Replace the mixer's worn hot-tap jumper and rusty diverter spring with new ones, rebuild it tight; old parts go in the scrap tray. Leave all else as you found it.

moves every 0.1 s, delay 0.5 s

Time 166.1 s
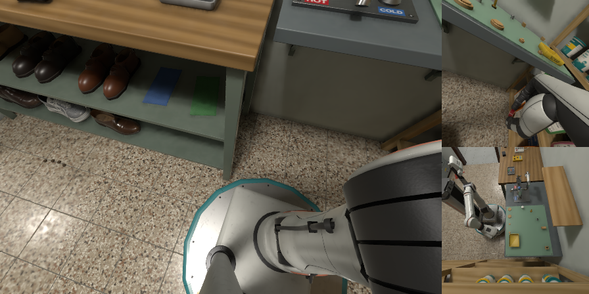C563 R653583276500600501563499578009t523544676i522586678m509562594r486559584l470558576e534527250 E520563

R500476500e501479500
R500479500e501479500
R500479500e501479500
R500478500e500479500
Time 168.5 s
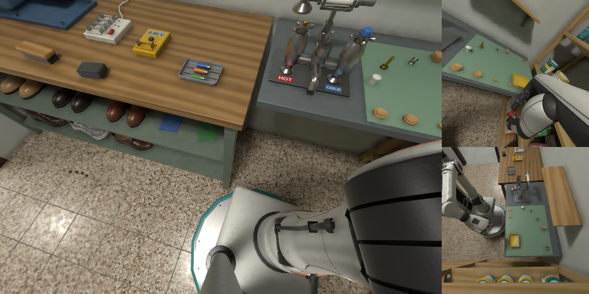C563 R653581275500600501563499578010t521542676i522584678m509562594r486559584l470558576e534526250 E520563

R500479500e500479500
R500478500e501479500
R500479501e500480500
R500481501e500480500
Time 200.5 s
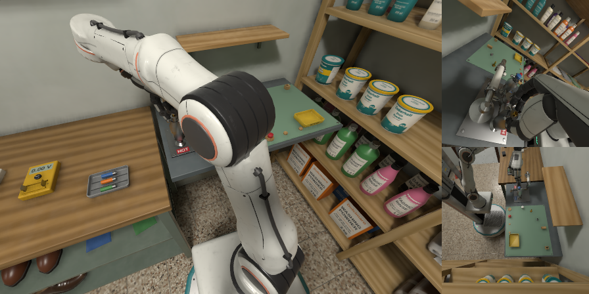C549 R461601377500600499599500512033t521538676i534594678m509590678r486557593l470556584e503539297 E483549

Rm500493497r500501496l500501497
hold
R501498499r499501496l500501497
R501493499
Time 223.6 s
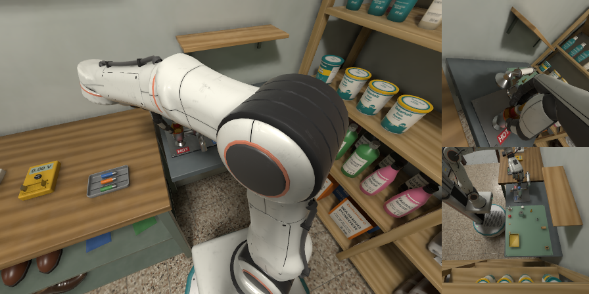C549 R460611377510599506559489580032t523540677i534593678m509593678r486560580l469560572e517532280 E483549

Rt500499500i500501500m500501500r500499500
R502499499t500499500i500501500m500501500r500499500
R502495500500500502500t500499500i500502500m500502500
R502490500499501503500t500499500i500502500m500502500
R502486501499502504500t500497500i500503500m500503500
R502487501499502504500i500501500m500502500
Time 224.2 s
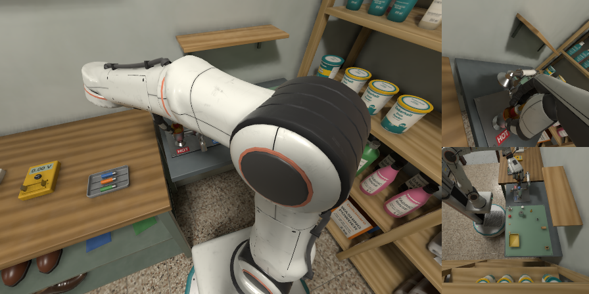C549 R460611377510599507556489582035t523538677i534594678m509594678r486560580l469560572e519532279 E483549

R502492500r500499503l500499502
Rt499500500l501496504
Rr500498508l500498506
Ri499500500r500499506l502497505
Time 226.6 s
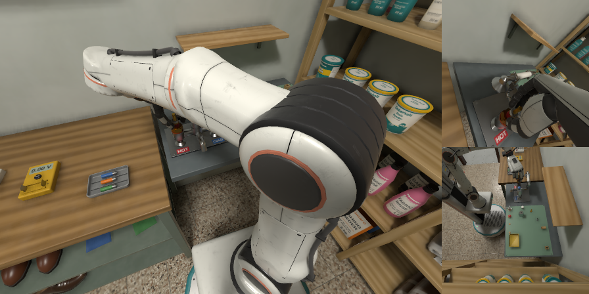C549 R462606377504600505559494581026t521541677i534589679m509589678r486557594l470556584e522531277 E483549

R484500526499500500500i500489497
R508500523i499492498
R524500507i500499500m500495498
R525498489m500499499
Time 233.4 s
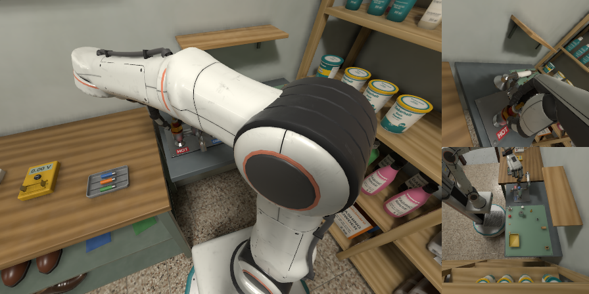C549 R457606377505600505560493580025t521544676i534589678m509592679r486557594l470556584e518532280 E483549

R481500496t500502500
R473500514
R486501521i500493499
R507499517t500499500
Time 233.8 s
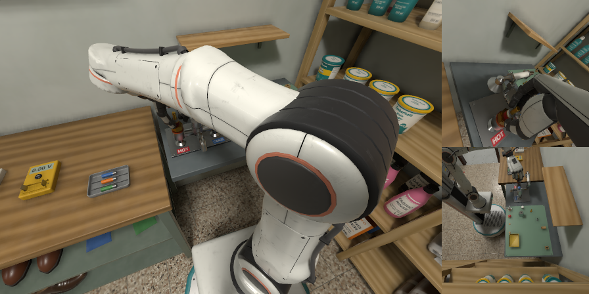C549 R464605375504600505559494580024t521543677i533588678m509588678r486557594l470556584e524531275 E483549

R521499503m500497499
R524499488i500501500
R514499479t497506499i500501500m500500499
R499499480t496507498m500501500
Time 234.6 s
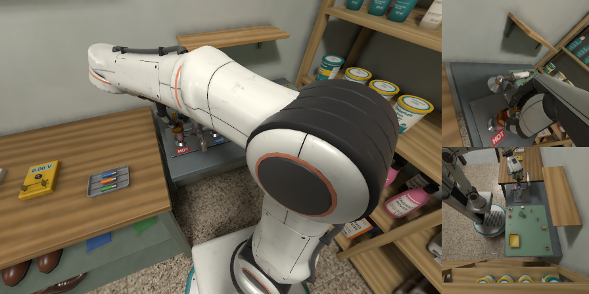C549 R464605375504600505559494580024t522543677i534589678m509588678r486557594l470556584e524531275 E483549

R521498502i500499500m500497499
R524498488
R515499480t496505499i500501501
R500499480t496507498
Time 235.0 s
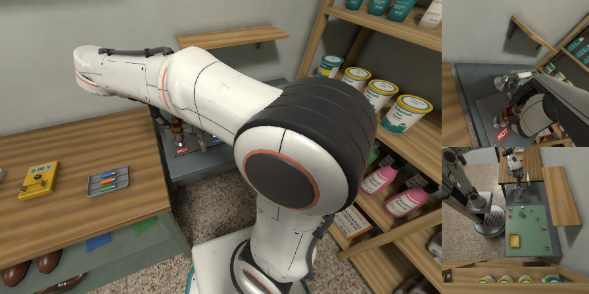C549 R457605378505600505560493580024t521545676i534589678m509591679r486557594l470556584e518532280 E483549

R481500496
R473500514t500501500
R486501521t501499500i500493498
R507499517i500497499
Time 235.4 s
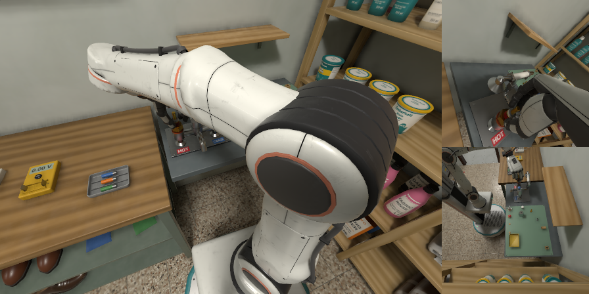C549 R464605375504600505559494580025t522543677i534588678m509589678r486557594l470556584e524531275 E483549

R521499502m500497499
R524498488
R515499479t496505499
R500499480t496507499i500501500m500501500
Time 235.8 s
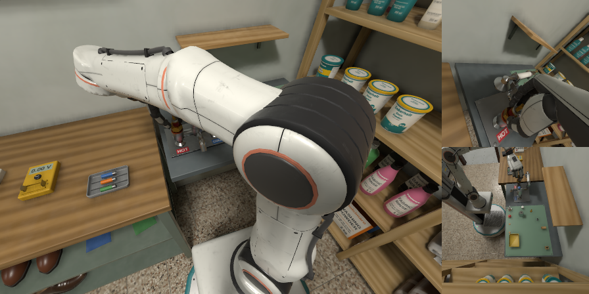C549 R457605378505600505560493580024t521545677i534589678m509591679r486557594l470556584e518532280 E483549

R482500496t499502500
R474500514
R486500521i499493498
R507500517i499497499m500497499
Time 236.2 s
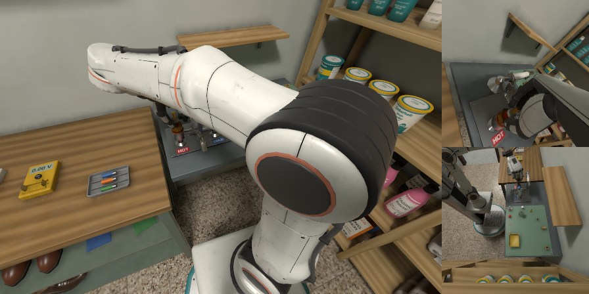C549 R464605375504600505559494580024t522543677i534588678m509588678r486557594l470556584e524531275 E483549

R521499502i500499500m500497499
R524498488m500499500
R515499479
R500499480t496507498
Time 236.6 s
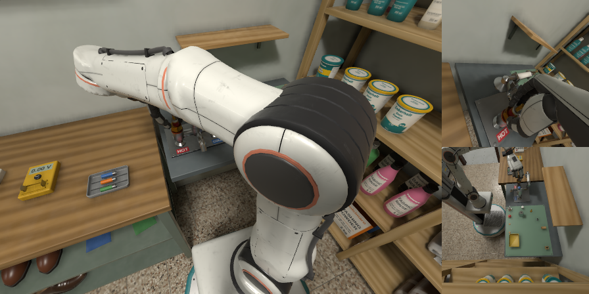C549 R457605378505600505560493580024t521545677i534589678m509591678r486557594l470556584e518532280 E483549

R482500496t499502499
R474500514t501500500
R486501521
R505500517
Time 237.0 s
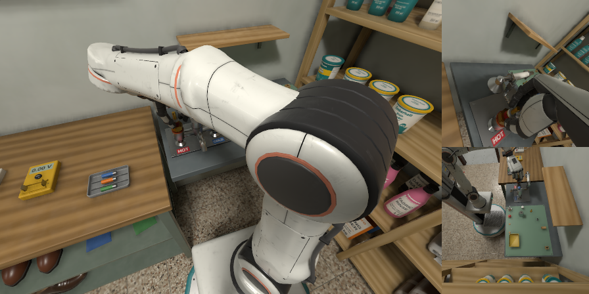C549 R464605375504600505559494580024t521543677i534588678m509589678r486557594l470556584e524531275 E483549

R512499503m500497499
R508498491m500499500
R504499490t498502499
hold
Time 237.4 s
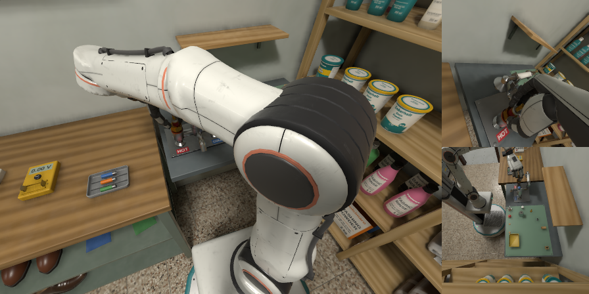C549 R457605378505600505560493580024t521544676i534589678m509591679r486557594l470556584e518532280 E483549

Rt499501500
hold
hold
R512500500
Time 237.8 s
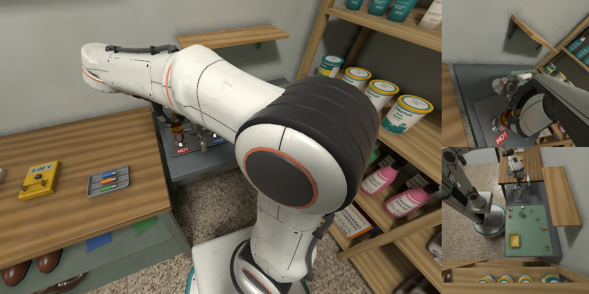C549 R460605377504600505559493580023t522544677i534588678m509588678r486557594l470556584e520531278 E483549

R520501498
R512500486
R495499477t500504499
R477499492
R470500514t500501500
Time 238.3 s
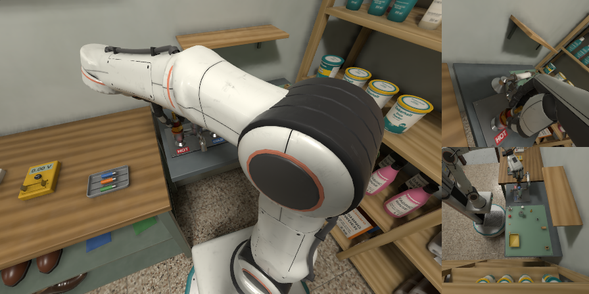C549 R461605377504600505559493580023t521544677i534588678m509588678r486557594l470556584e521531278 E483549

R485500525t500499500i499490498
R508499523t500499500i499493498
R523501506i500499500
R524499487i500501500
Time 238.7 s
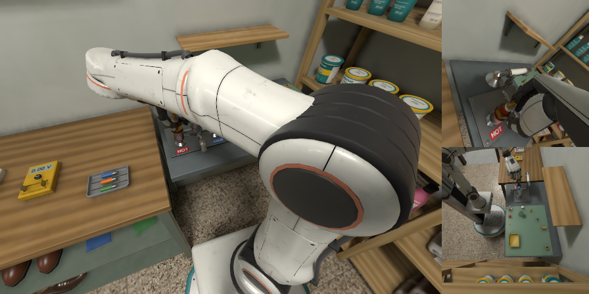C549 R462605371504600506560493580026t521545677i534595679m509588678r486557594l470556584e523531276 E483549

R514500478t496506499
R499500480t496507499
R481499496t499502500
R474500514
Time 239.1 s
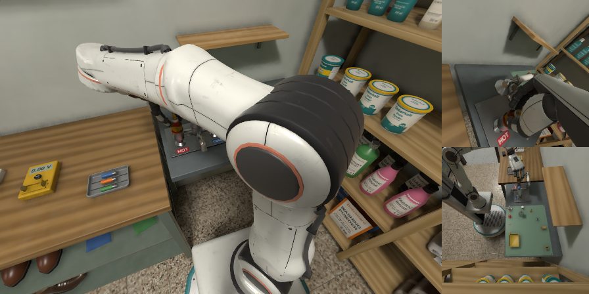C549 R460605380505600504559494580026t523540677i533587677m509589678r486557594l470556584e520531279 E483549

R487502521t501499500
R508501517i500497500
R521500502i500499500
R524498488
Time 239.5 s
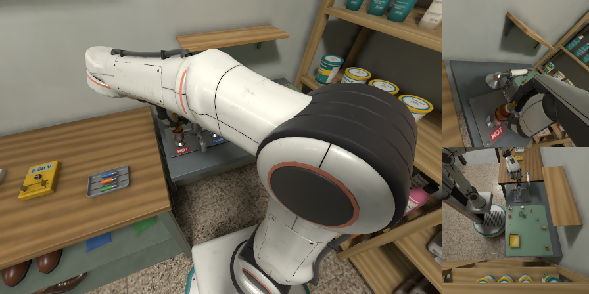C549 R462605373504600506559493580023t521545676i534590678m509588678r486557594l470556584e522531276 E483549

R515499479i500501500
R499500480t497506499i500501500
R481500497t499502500
R474500514
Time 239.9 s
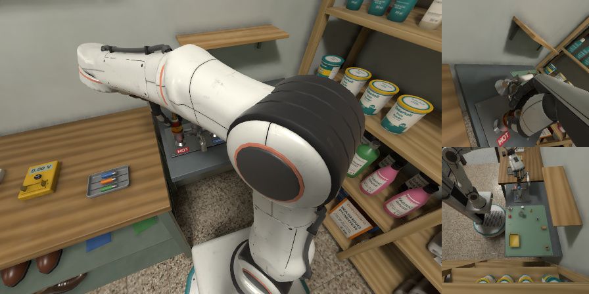C549 R460605380504600504559494580026t523541677i534588678m509589678r486557594l470556584e520531279 E483549

R487501521t501499500i500496499
R507501516
R522499502m500497499
R524498488m500500499
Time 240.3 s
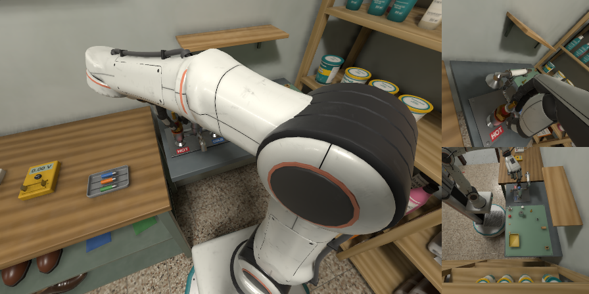C549 R462605373504600506559493580024t521545676i534591678m509588678r486557594l470556584e522531276 E483549

R515500479t496504499
R500501480t496505499m500501500
R481499496t499502500
R473500514t500501500
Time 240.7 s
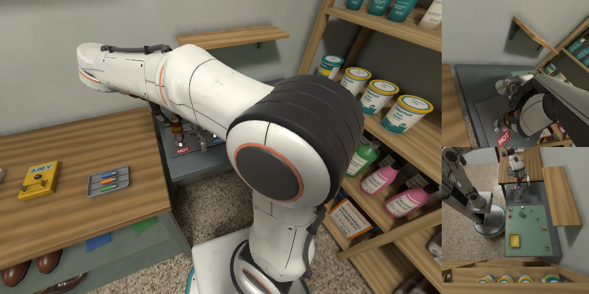C549 R460605380505600504559494580025t523542677i534588678m509589678r486557594l470556584e520531279 E483549

R487501521t501499500
R508500517
R522499502m500498500
R524498487
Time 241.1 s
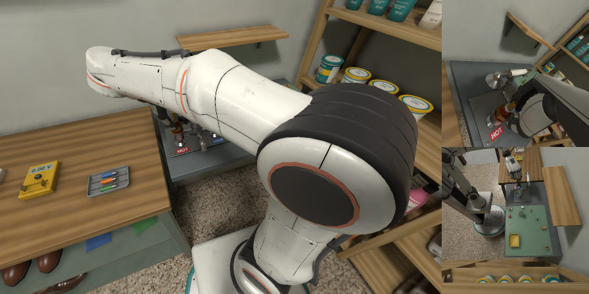C549 R462605373504600506559493580024t521545676i534590678m509589677r486557594l470556584e522531276 E483549

R515500479t497504499
R500501480t497505499
R481499496t499502500
R473500514
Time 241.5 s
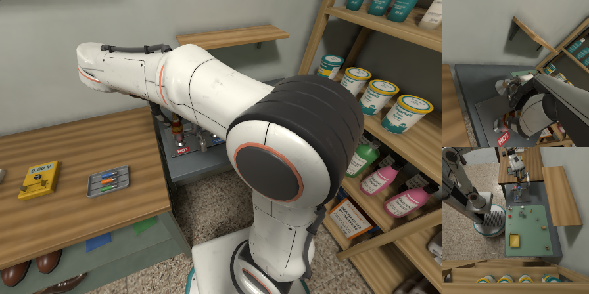C549 R460605380505600504559494580026t523542677i534588678m509589678r486557594l470556584e520531279 E483549

R487501521t500499501
R505501517
R512499503m500497499
R508499491t501501499
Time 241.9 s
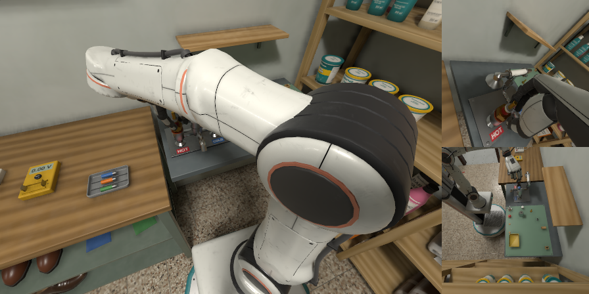C549 R462605373504600506560493580024t521545676i534590678m509589678r486557594l470556584e522531276 E483549

R505500491
Rt499502499
hold
hold
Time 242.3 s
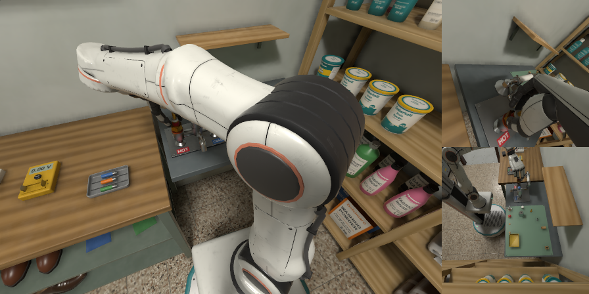C549 R459605380505600504559494580025t522542678i534588678m509589678r486557594l470556584e519532280 E483549

Rt500499500i500496500m500495500
hold
R501499499i500496500m500495500
Ri500496500m500495500
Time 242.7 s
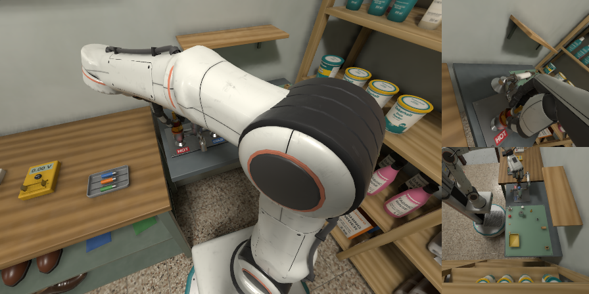C549 R460605377504600505559493580023t522544676i534588678m509588678r486557594l470556584e520531278 E483549

Ri500496500m500495500
Ri500496500m500500499
Ri500495500m500501499
Ri500498500
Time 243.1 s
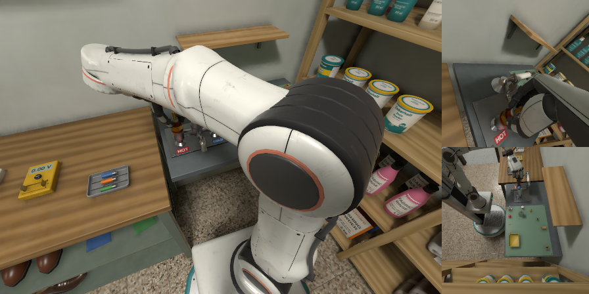C549 R460605377504600505559493580020t521543676i534585678m509584678r486557594l470556584e520531278 E483549

Rt500506499i499499499m500496499r500500499l500500499
Rt501510498i499497499m500494499r500500496l500500496
Rt501508498i499498499m500495499l501501496
Rt501508498i499496498r500500496l501501496
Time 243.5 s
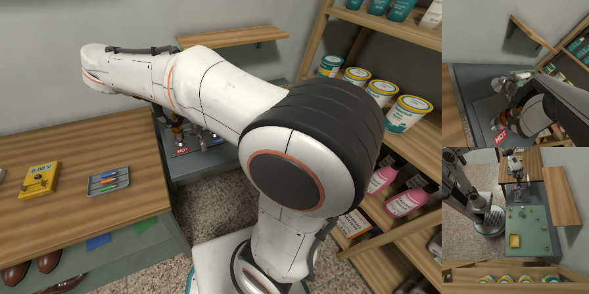C549 R460605377504600505559493580017t521543677i534581678m509582678r486557594l470556584e520531278 E483549

Rt501509498i499495498m500495498r500500496l501501496
Rm500494497r500500496
Rr500501496l500501497
R501499500500498500500r500501496l500501497
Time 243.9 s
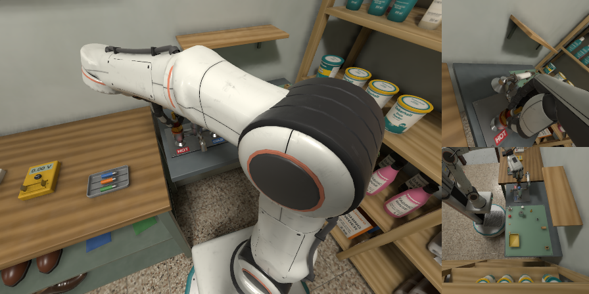C549 R460605377504600505559493580014t522545676i534580678m509581678r486557591l470556582e520531278 E483549

R501497500500493500500t501510497r499501496l500501497
R501496500500490500500
R501495500501490501500t501511497r499501497l500501497
R501497499501493501500t501512497i498495498m499494497r500502498
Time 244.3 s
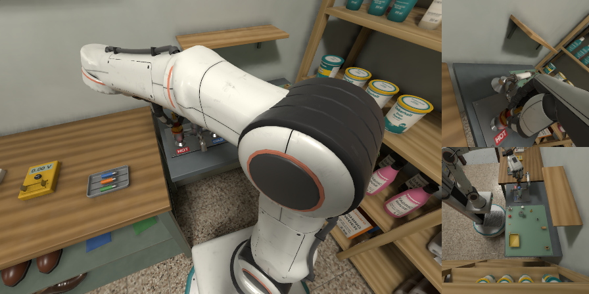C549 R460605377504600505559493580014t522545676i534580678m509580678r486557586l470557577e520531278 E483549

Rt501514496i498494498m499493497
R501499500500499500500t501512497i499495498r500502499
R501499500t501509498i499496499m500495498r499502499
hold
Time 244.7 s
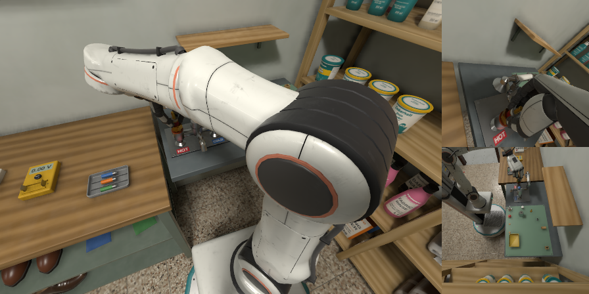C549 R460604377504600505550493586014t522545676i534580678m509580678r486558582l470558574e524531275 E483549

R501495499
R501488499
R504482498
R510481496t500511497i499495498m500494498
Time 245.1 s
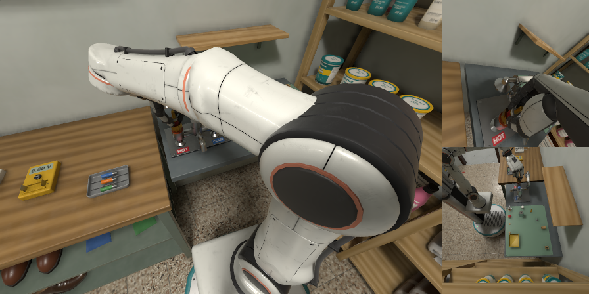C549 R460604377504600506546493589013t522545676i534580678m509580677r486560580l469559572e525531275 E483549

R522484492t501513496i499494497m500494497
R537490488t501514496i499493497m499493497
R548494487500501500500
R554497488
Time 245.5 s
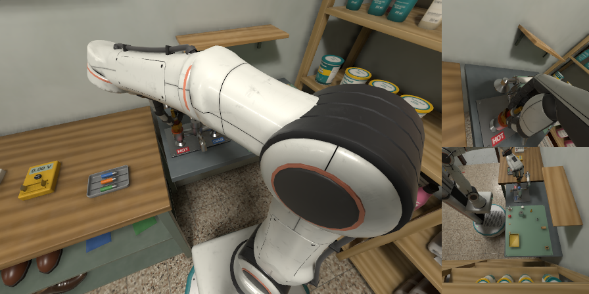C549 R460601377503600506546493588014t522545676i533580678m509580678r485561580l469559572e526531274 E483549

R554500492
R556502497500502499500
R555504502
R554505506
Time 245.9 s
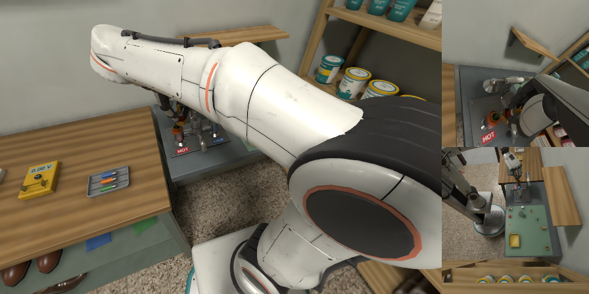C549 R472596373503600506546493588013t521546676i534580677m509580678r485561580l469559572e536531264 E483549

R553506510500502499500
R552507515
R550509520
R549510525501502499500
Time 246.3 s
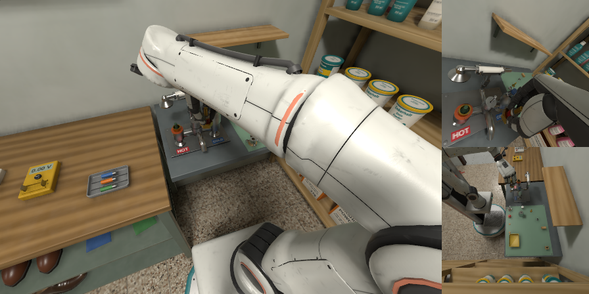C549 R495596370503600506548493588013t521546676i534580677m508580678r485561580l469559572e543534250 E483549

R547512529
R543512532
R540513535501501499500
R538515538501502499500
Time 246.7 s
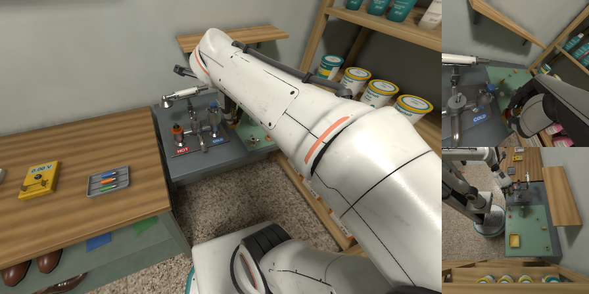C549 R518599375503600505549494587013t521546676i534580677m508580678r485561580l469559572e537536243 E483549

R535517541
R530519542
R526522542502501499500
R523526541
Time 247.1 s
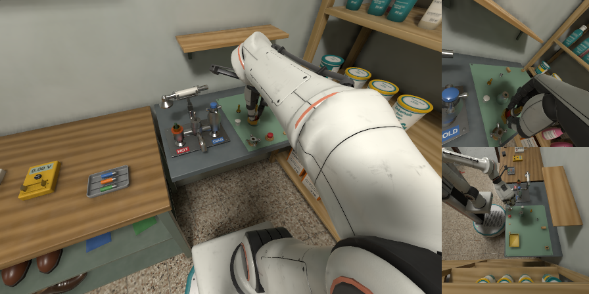C549 R537604387502600505550495587013t521546676i534580677m508580678r485561580l469559572e529533253 E483549

R516528533502501499500
R509529519
R502523508
R500516502
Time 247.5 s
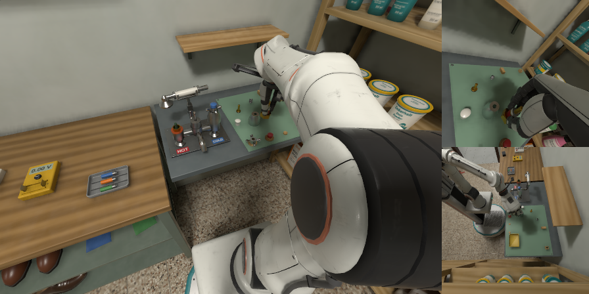C549 R552612404503600504551495586013t521546676i534580677m508580678r485561580l469559572e529531272 E483549

R499508500
hold
hold
hold
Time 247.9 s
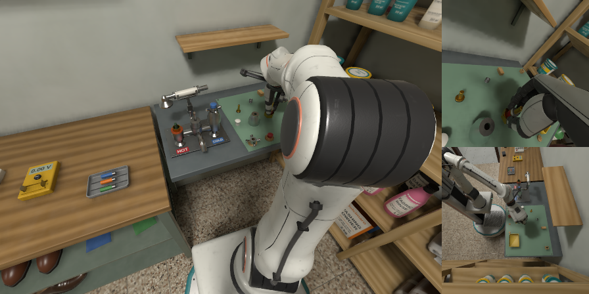C549 R558625416503600505552494585013t521546676i534580677m508580678r485561580l469559572e531532285 E483549

R500501500t500506498i499497499m500496498
Rt500499500i500499500m500499500
Ri500501500m500501500
Rt500499500i500502500m500502500
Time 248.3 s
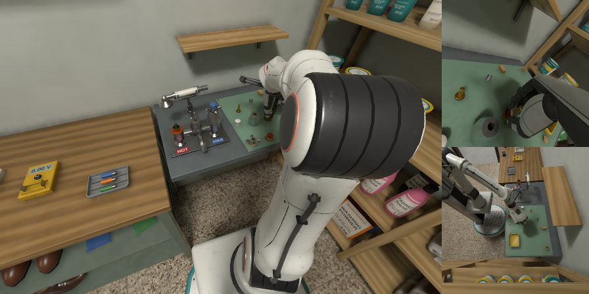C549 R558628416504600506552493585012t521546676i534580677m508579677r485561580l469559572e531532285 E483549

R500500499t500499500i500503500m500503500
Rt500497500i500503500m500503500
Rt500495500i500508500m500511500r500500504l501498505
Rm500512500r500499506l500498505
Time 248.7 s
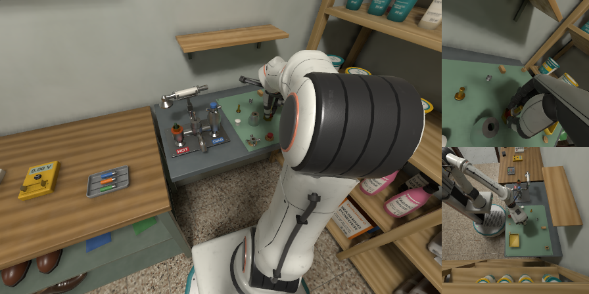C549 R558628417504600506552493585014t521544676i534580678m508580678r485561580l469559572e531532285 E483549

Rt500499500r500497510l501498508
Rt500502501m501501501l501499506
R500499499r500501504l500500504
Rr500500503l500500502
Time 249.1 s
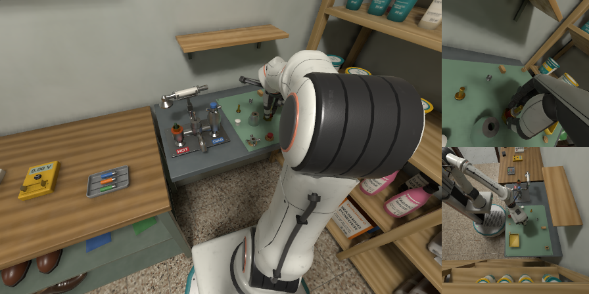C549 R558628417504600506552493585020t521542676i534584678m508583677r485561580l469559572e531532285 E483549

Rt500501500m500499500l500500502
Rr500498503
Rl501500502
Rl501499501
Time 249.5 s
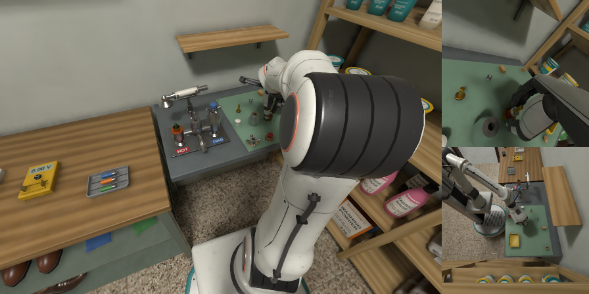C549 R558628417504600506552493585030t521540677i534590678m509593678r486558590l469556581e531532285 E483549

R500495499t500495500i500506501m500505500l501499501
R500489499t500490500i500511501m500510500
R500481499i500509500
R500475499
R499471500
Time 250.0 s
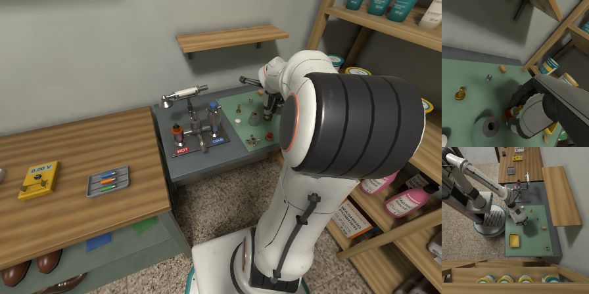C549 R558628416504600506552493585028t521542677i534590678m509591678r486557594l469556584e531532285 E483549

R499472500
R494473497500498499500
R483476492500494498500
R471477487501490497500
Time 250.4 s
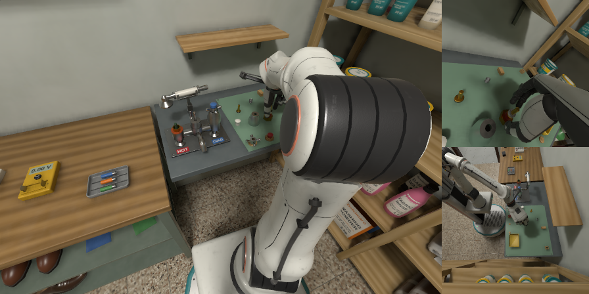C549 R558621416504600506552493585047t521532677i534600678m509601678r486557594l470555584e530531283 E483549

R461479483501486496500
R455480480501483496500
R454482479501483496500
R452483478501483496500
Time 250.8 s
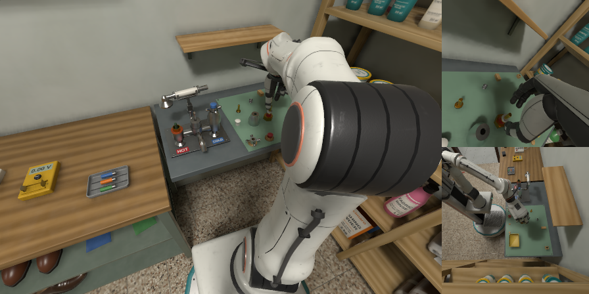C549 R554609415505600507548492587048t521532677i534601678m509601678r486557594l470555584e529531278 E483549

R452485479500482496500
R452487479500482496500
R452488479501482497500
R451489478501482497500
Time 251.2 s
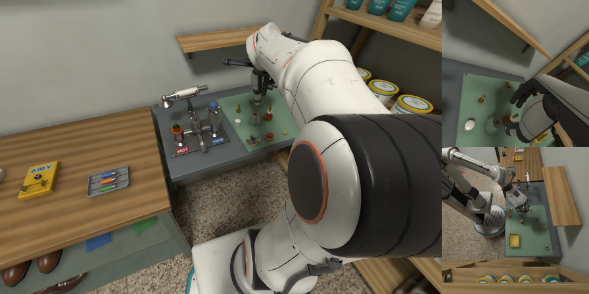C549 R536600407510599511526487596048t521532677i534601678m509601678r486557594l470555584e529531265 E483549

R451490478500482497500
R451493478500482496500
R452495478501482496500
R452498479501482497500
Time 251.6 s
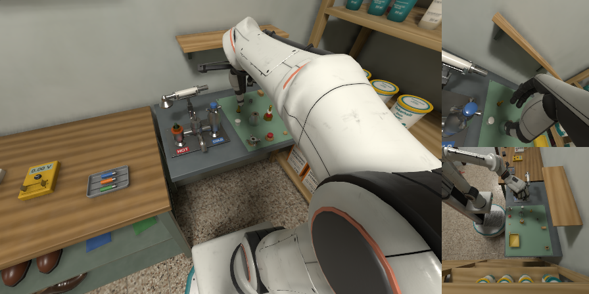C549 R515594399515598516499484599048t521532677i534601678m509601678r486557594l470555584e532532255 E483549

R453502479500483497500
R462510483500486498500
R476517489500490499500
R488525495499495500500
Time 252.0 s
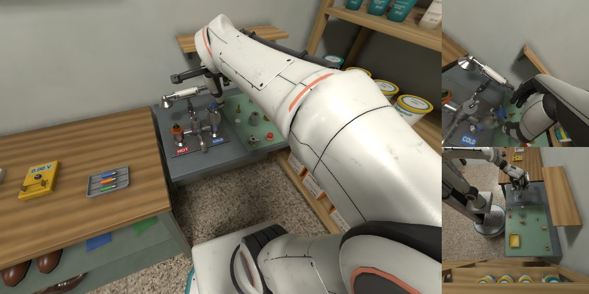C549 R494591390518596522472484595048t521532677i534601678m509601678r486557594l470555584e537533251 E483549

R496530498
R500532499
R501529499
R501523500
